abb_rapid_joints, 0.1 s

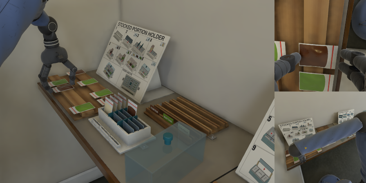R joints 137 -3 -106 101 -62 39 14, 583 251 39, 7 1 -100, -100 -6 -7, 82, tips 0 -53 177, 15 51 178, -15 51 178. Torso joints 278. Base. Camera 343 -853 518, 45 78 -44, 86 -50 -1
MoveAbsJ [137.4,-2.6,-106.2,101.3,-61.9,38.8,14.3], vmax, fine, tool0;
g_MoveTo 81.9;
Set_thumb [0.0,-53.2,177.1];
Set_index [15.2,51.3,178.3];
Set_middle [-15.2,51.1,178.2];
Set_torso [278.5];
Set_base [0.0,0.0,0.0];

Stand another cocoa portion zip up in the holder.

MoveAbsJ [136.9,-2.5,-106.3,101.9,-61.7,37.9,14.7], vmax, fine, tool0;
g_MoveTo 82.3;
Set_thumb [0.0,-53.5,177.1];
Set_index [15.2,51.7,178.3];
Set_middle [-15.2,51.5,178.2];
Set_base [0.0,-0.1,0.0];
